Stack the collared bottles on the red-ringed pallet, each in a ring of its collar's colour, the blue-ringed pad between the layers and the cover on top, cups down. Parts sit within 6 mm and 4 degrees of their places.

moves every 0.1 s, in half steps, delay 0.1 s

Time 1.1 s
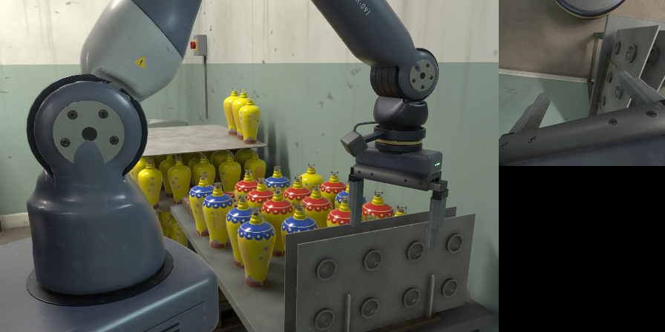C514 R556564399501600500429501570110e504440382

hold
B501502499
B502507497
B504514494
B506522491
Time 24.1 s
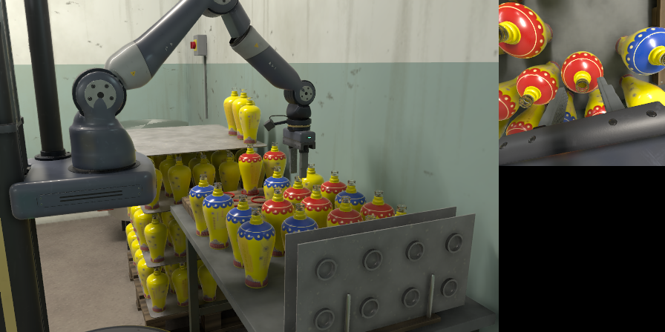C514 R538582548501600500463500593048e483463527

R498514499
hold
hold
hold
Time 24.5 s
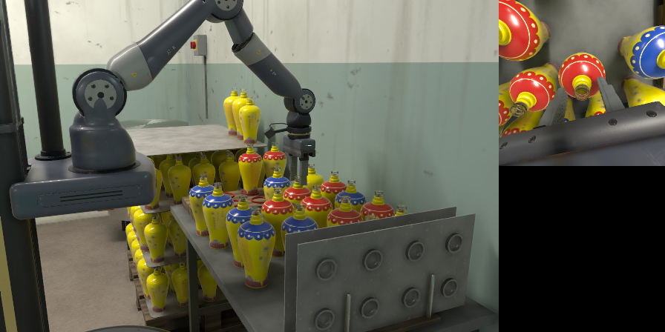C514 R538585548501600500463500593048e484464527

R499498498500500500460
R499498498500500500460
R498498499500500500460
R498498499500500500463
hold
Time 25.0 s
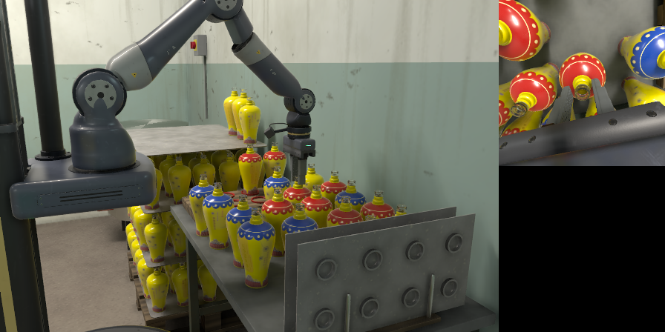C514 R538585548501600500463500593023e484464527

hold
hold
hold
R498492499
R496478499
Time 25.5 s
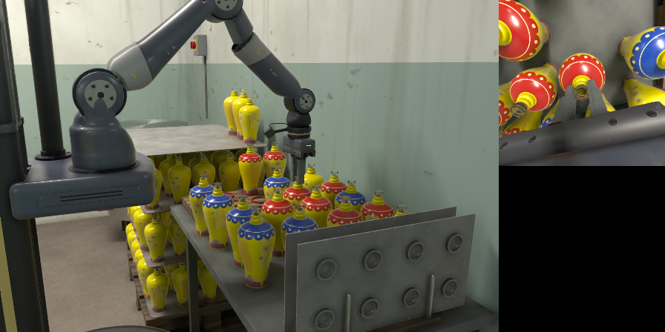C514 R538585548501600500463500593020e484464527

R483456502500498500500
R461434508500494500500
R438426516500490500500
R417438523500486500500
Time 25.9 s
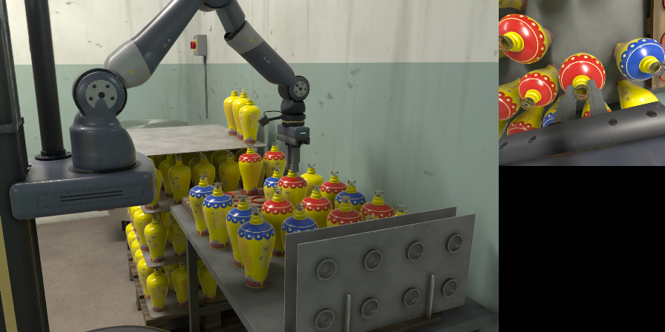C514 R530573550501600500459501591020e475454526

R406456533500484500500
R402470540500480500500
R405480547500476500500
R408486556500474500500
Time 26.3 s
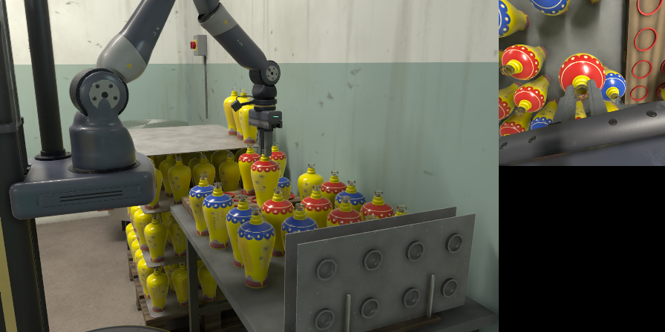C514 R510566559502600500446501584020e461444529

R411492567499472502500
R420498574501472502500
R431502581502472501500
R439504589502472501500
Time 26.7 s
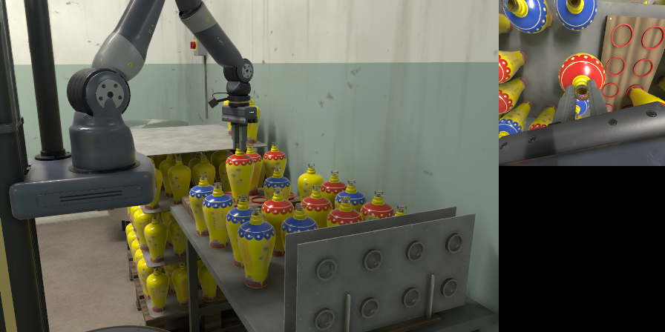C514 R492566576501600500429501571020e452443537

R449504598500474500500
R459506599500476500500
R469508601502478501500
R478508606502482501500
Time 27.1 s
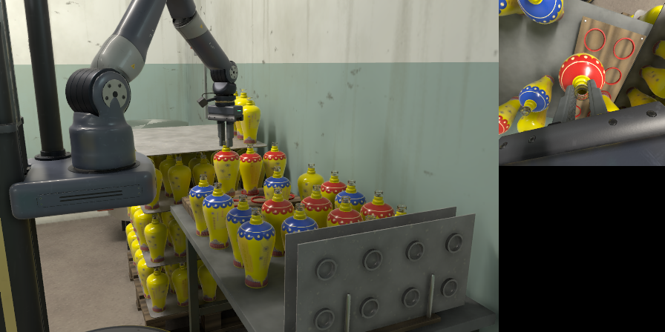C514 R483567598501600500417501556020e449448549

R486510604502484501500
R492514597502488501500
R498516578502492501500
R500518552501494498500
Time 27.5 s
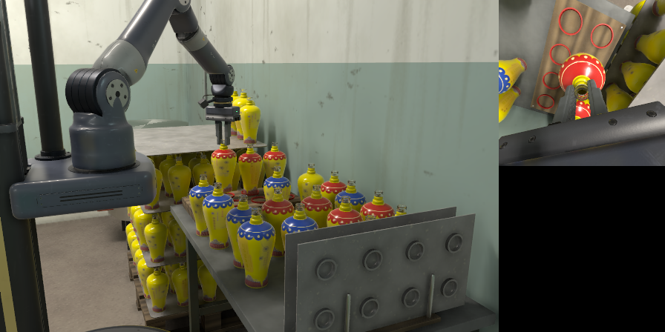C514 R481571619500600500412500548020e449459561

R501512525
hold
R501498498
hold
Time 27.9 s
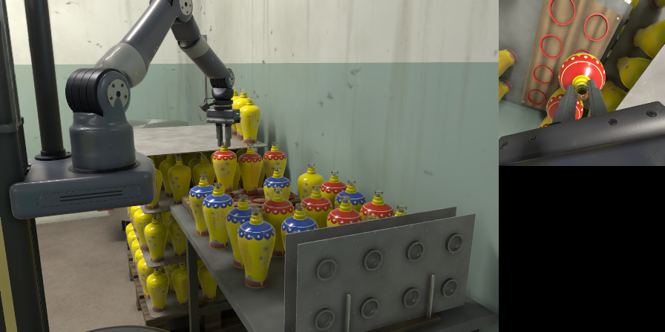C514 R481573623501600500412501547020e449462564

hold
R501506498
R499516498
R499518498
R499516498
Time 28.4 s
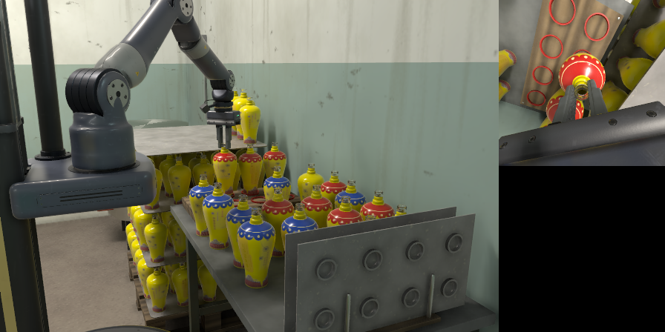C514 R481575623501600500412501547020e450463565

hold
hold
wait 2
R501502498500500500528
hold
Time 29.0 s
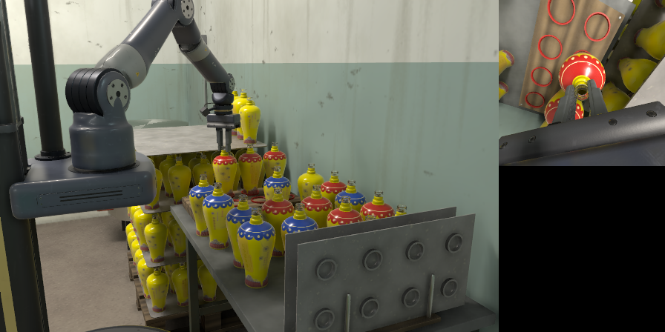C514 R481577623501600500412501547020e450464565

hold
hold
hold
hold
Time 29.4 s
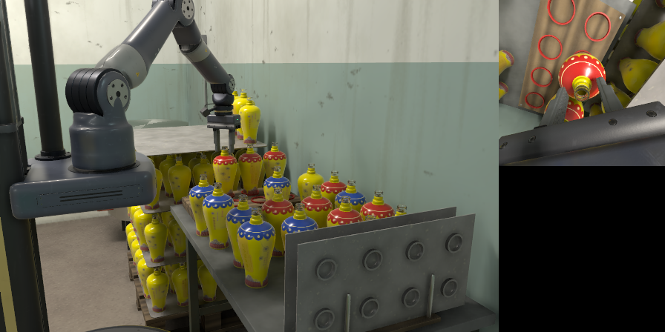C514 R481577623501600500412501547048e450464565

R499490498
R499476496
R504458485500502500500
R513440466500506500500
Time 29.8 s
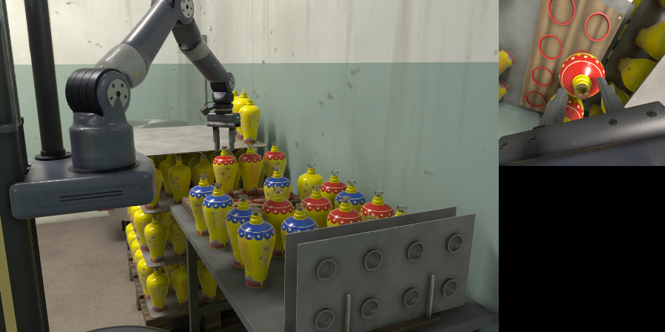C514 R481574622501600500412501547048e449461563

R521438444502510501500
R530452419500514500500
R536474406500518500500
R539492403500520500500
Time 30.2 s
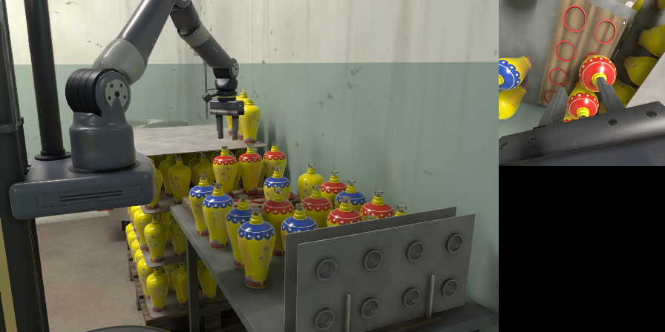C514 R487563609501600501416501554048e450450551

R540504399499520502500
R540508399500522500500
R540510399498522499500
R537510400498522499500
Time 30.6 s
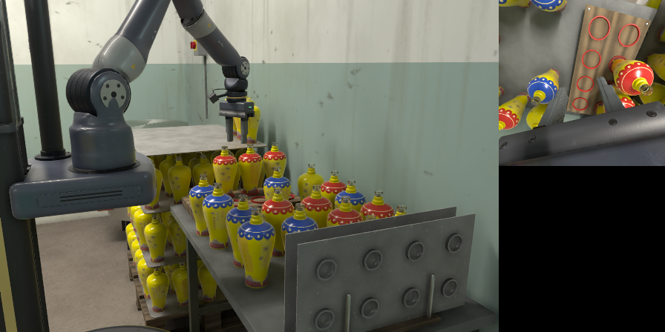C514 R495564587501600501426500567048e454446540

R538510398500526500500
R537510400500526500500
R540510399498526499500
R539510401498528499500
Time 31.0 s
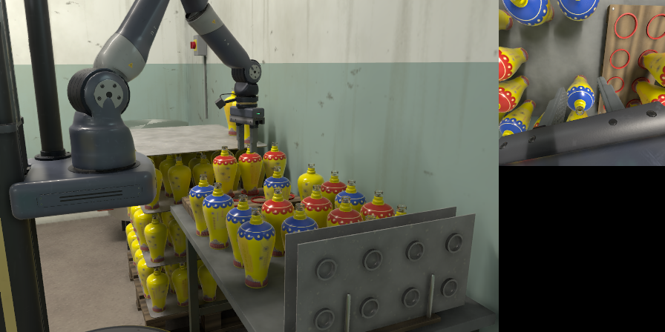C514 R503567565501600501440500580048e459444530

R540512399500528500500
R539512401500528500500
R537512402498528499500
R539514403498528499500
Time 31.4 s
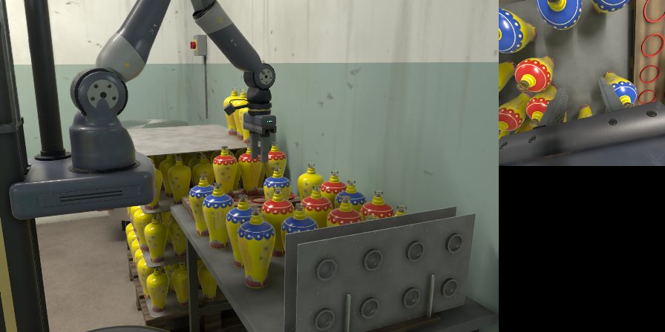C514 R512569543500600500458500591048e465444520

R538518405500528500500
R535522410500526500500
R528524429499520498500
R515524459499512498500
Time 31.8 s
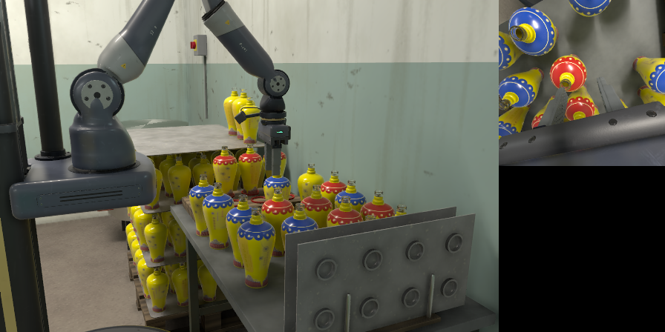C514 R520574523500600500478500597048e472447511

R507518481
hold
R500500500500500500500
hold
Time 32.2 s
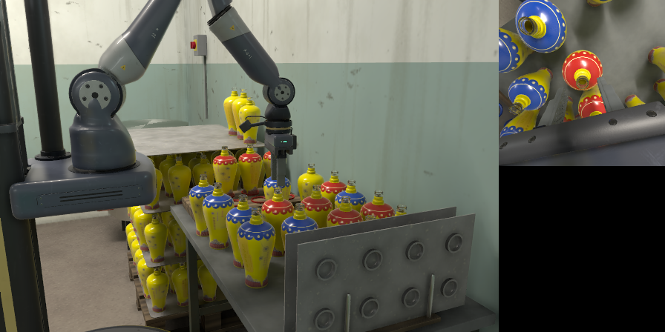C514 R521577519501600500481500598048e474448511

hold
hold
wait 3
R498520499
R496538501
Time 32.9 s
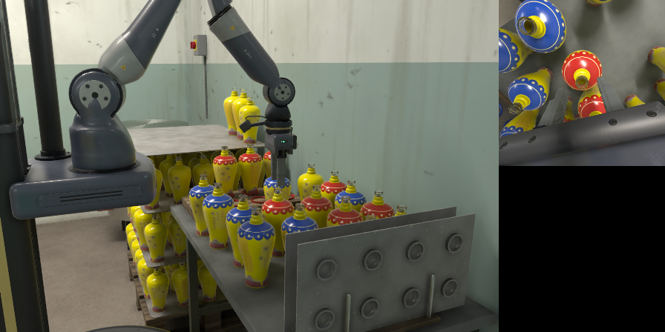C514 R521579519501600500481500598048e475449511

R498540499
R498530499
R498516499
hold
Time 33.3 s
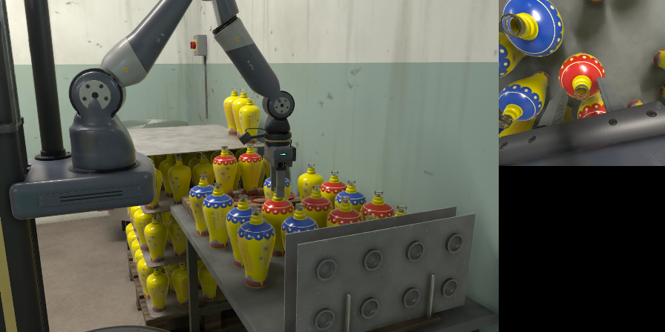C514 R521586519501600500481500598048e479453512

hold
R501498498500500500460
R501498498500500500460
R498500499500500500460
R498500499500500500461
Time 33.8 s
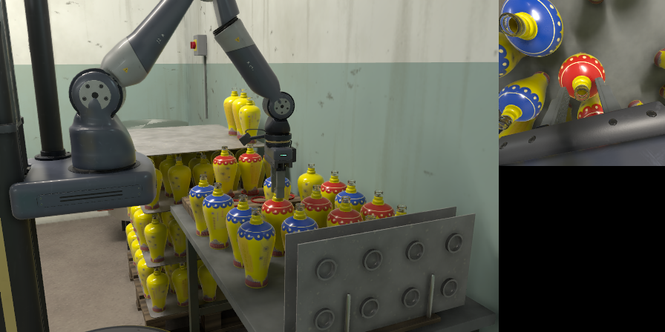C514 R521586519501600500481500598034e479453512

hold
hold
R498496499
R495484505
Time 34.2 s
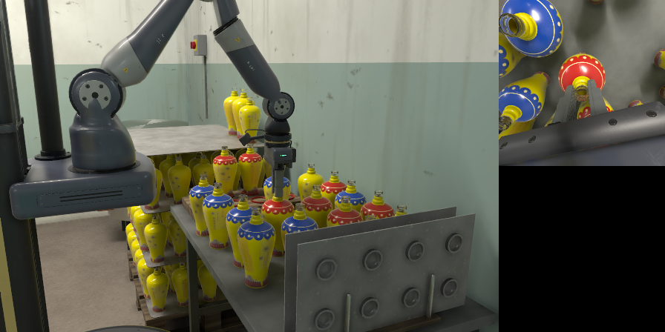C514 R521586519500600500481500598021e479453512

R490470514500496500500
R474458536500488500500
R457450561500480500500
R446454579501474498500
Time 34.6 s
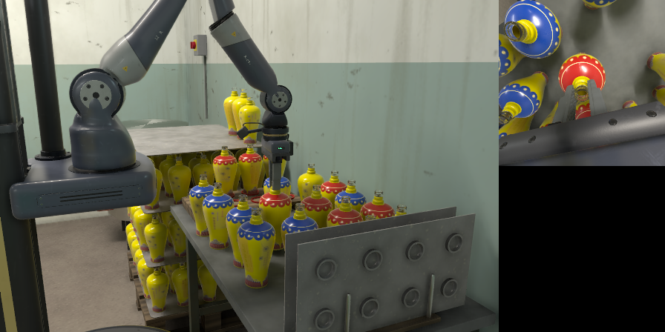C514 R517579525500600500475500597020e472447515

R440462585500472500500
R437468589500470500500
R439472587500470500500
R439474587502468501500
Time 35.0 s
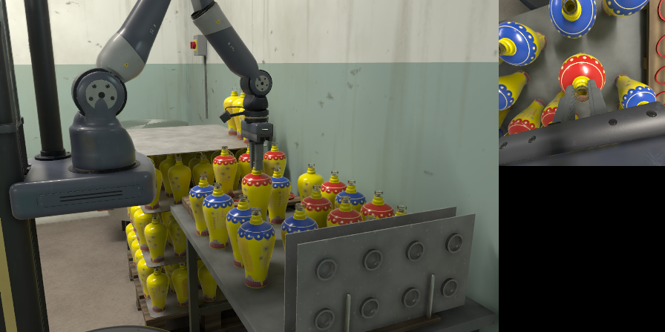C514 R504571544501600499455501589020e460442524

R438474591502468501500
R436474590500468500500
R439474589500468500500
R439474589502470501500
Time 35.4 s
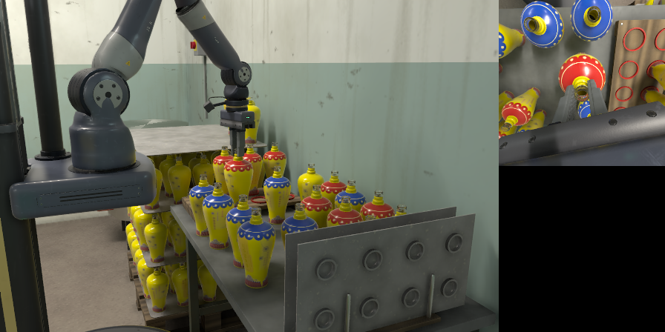C514 R491566565501600500435501576020e451440532

R439474589502470501500
R441474590502470501500
R439474589500472500500
R438476591500474500500
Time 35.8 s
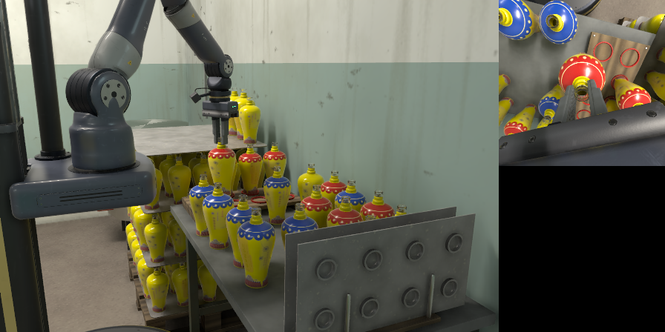C514 R478561585501600500419501559020e443440539

R438480591502474501500
R439496589502474501500
R442514586502476501500
R455544569500482500500
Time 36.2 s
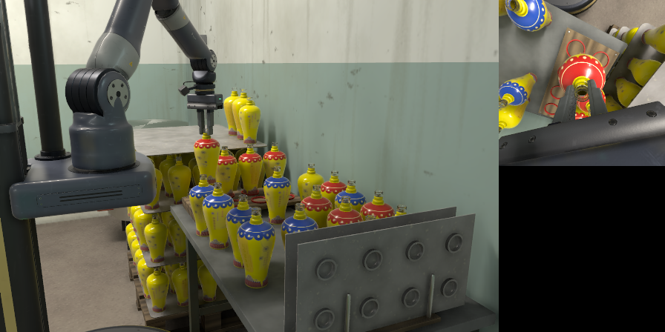C514 R464559605501600500409501542020e437444549

R469566547500488500500
R484560522
R494542507
R501518498502500501500
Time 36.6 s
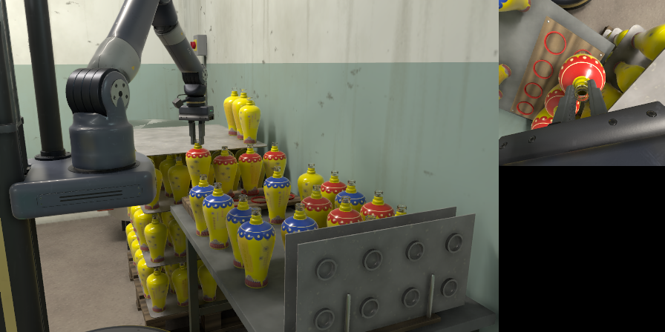C514 R458571614501600500406501535020e437452559

R501504498
hold
hold
hold
hold
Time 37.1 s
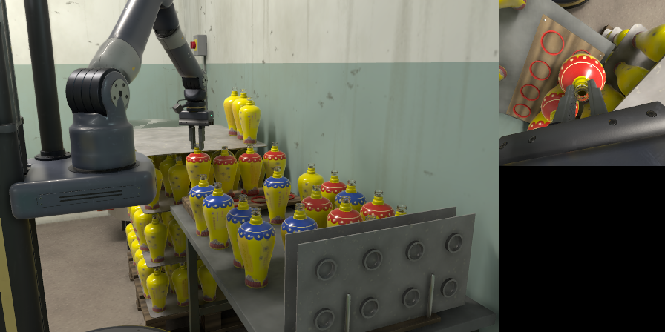C514 R458573614501600501406500535020e438452559

R501496496
hold
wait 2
R501506498
R501516498
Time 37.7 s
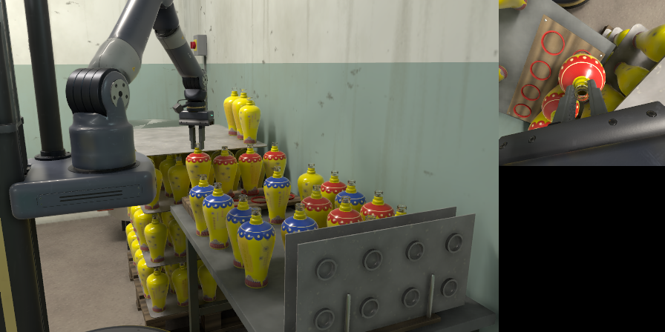C514 R459574614501600501406500535020e438453560

R501520498
R501516496
R501506498
R501500498
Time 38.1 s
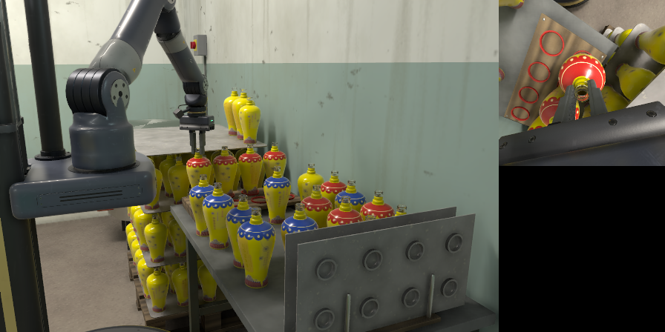C514 R459577614500600501406500535020e439455561

hold
hold
R499502498500500500528
hold
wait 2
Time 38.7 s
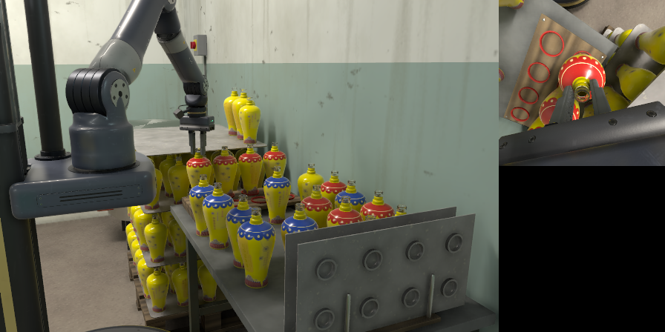C514 R459578614500600500406500535036e439455562

hold
hold
R501490498
R501478498
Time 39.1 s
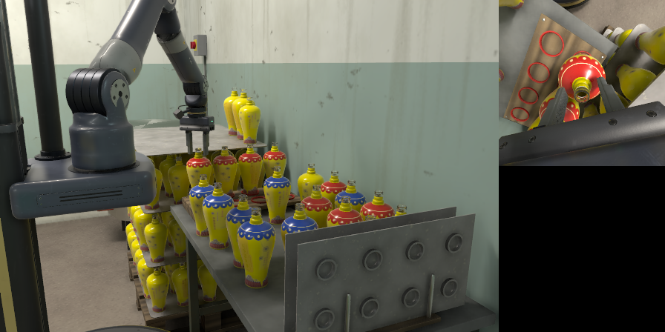C514 R459578614500600500406500535048e439454561

R507456496500502500500
R519432491500506500500
R541426480500510500500
R565436468500516500500
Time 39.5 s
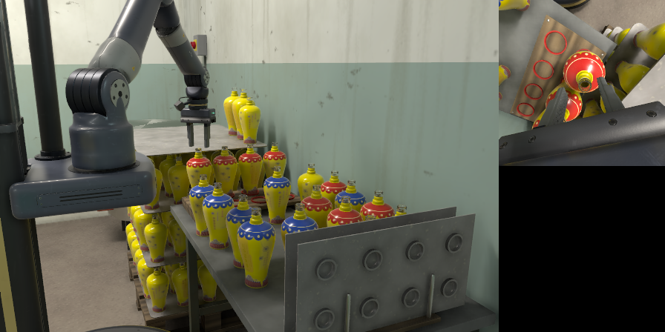C514 R462567613500600501407500538048e439448554

R583460460500522500500
R592484459500524500500
R597502456501524498500
R595512455501524498500
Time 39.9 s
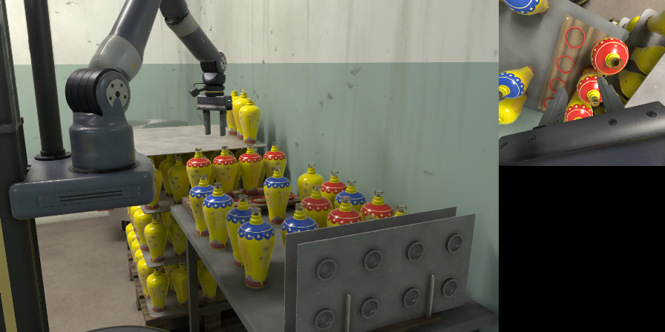C514 R480560604500600501415500552048e447447548

R593516457500524500500
R595518455500524500500
R595518453501524498500
R595518455501522498500
